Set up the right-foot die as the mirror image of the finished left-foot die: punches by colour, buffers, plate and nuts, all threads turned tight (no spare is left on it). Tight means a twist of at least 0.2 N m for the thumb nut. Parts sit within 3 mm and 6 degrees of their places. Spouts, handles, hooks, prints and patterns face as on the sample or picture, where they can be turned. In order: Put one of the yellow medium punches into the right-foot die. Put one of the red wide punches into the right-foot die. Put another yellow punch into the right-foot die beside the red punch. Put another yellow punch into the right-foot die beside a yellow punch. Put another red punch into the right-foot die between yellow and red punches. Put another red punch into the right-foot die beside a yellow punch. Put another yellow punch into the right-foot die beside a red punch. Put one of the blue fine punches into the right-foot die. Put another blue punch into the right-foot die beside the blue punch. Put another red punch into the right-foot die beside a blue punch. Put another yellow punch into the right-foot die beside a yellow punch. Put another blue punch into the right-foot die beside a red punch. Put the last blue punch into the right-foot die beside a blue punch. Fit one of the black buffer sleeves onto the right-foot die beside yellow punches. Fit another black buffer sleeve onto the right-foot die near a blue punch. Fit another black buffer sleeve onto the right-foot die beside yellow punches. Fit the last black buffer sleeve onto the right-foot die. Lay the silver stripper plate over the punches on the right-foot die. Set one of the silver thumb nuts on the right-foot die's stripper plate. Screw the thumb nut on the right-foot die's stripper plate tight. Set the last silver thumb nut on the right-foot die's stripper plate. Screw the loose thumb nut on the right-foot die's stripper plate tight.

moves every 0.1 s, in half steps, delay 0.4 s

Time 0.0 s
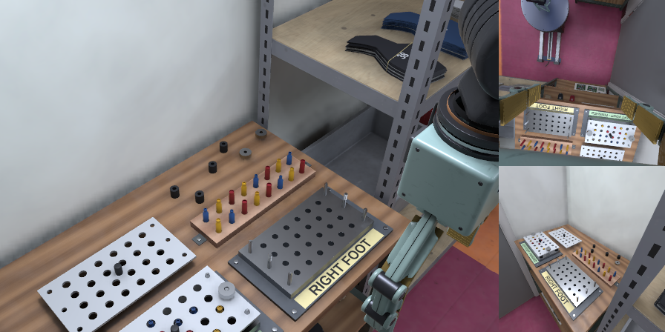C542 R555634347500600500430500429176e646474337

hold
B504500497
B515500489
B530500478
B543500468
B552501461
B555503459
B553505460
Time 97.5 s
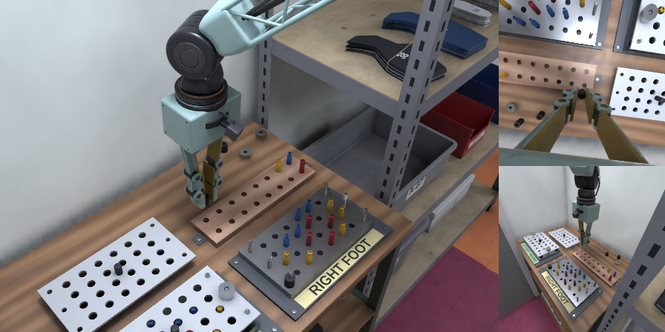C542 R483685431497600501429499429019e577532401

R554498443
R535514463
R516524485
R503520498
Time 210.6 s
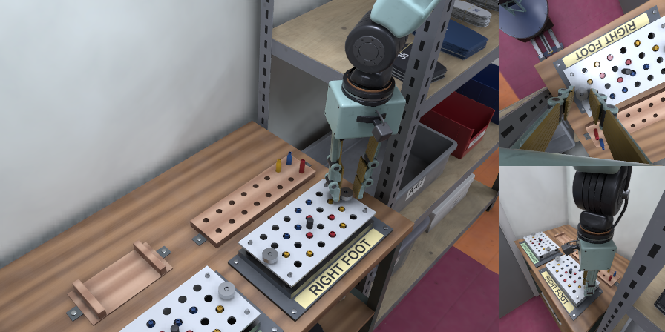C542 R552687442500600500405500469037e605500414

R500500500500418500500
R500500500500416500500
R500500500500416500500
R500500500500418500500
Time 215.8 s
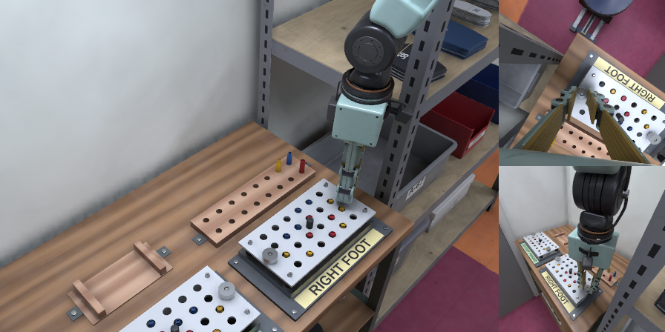C542 R552687442500600500446500416027e605501414

R502500499500584500500
R502500499500582500500
R502500499500582500500
R502500499500584500500
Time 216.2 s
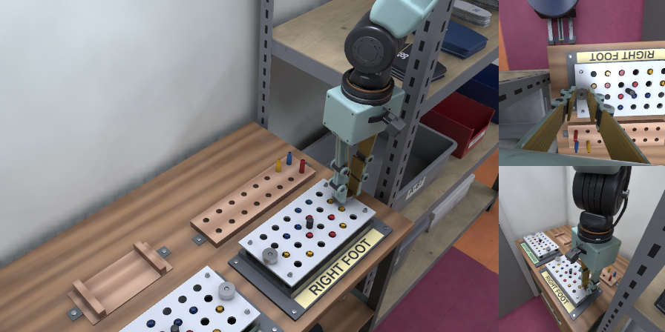C542 R552687442500600500407500464027e605501414

R502500499500584500500
R502500499500582500500
R502500499500582500500
R502500499500582500500
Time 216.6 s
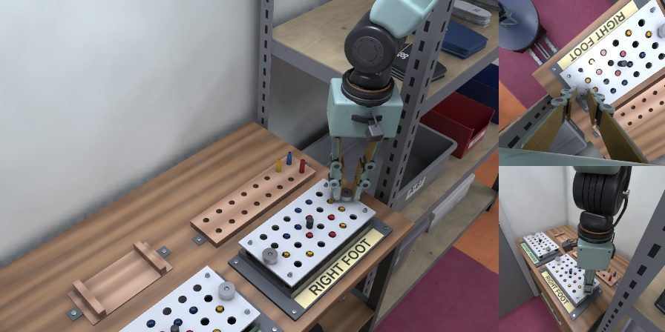C542 R552687442500600500402500518027e605501414

R500500500500582500500
R500500500500582500500
R500498500500582500500
R500498500500584500500
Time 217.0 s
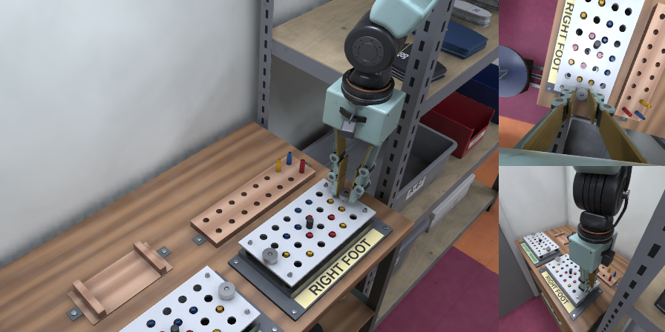C542 R553687442500600500436500577027e605501414

R500498500500578500500
R500498500500548500500
hold
R500498500501502502500
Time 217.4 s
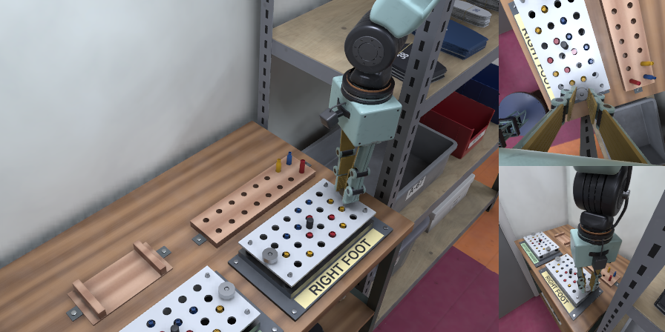C542 R553687442500600500493500600027e605501415

hold
hold
R500498500500500500510
hold
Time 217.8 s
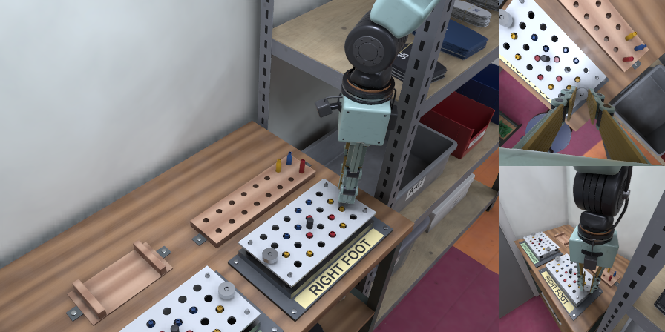C542 R553687442500600500514500599027e605500415

hold
hold
R500502500500498500500
R500502500500484500500
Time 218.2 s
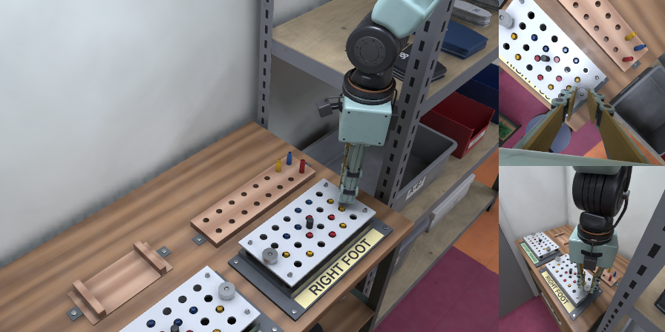C542 R553687442500600500514500599027e605500414

R500502500500466500500
R500502500500444500500
R500502500500428500500
R500500500500420500500
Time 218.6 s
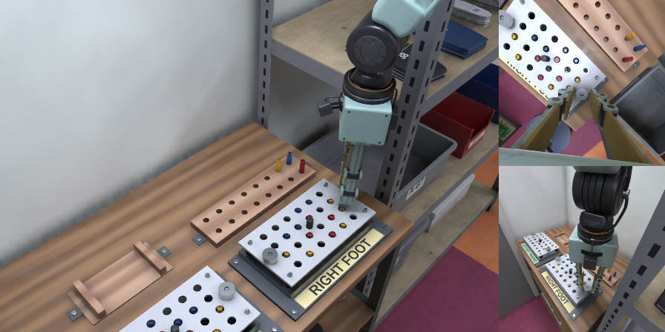C542 R553687442499600500513500599037e605500414

R500498500500416500500
R500500500500416500500
R500500500500418500500
R500500500500418500500
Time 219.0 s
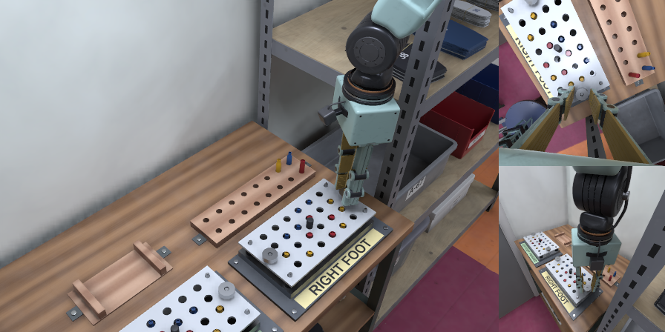C542 R553688442500600500461500592037e605501415

R500500500500418500500
R500500500500418500500
R500500500500416500500
R500500500500418500500
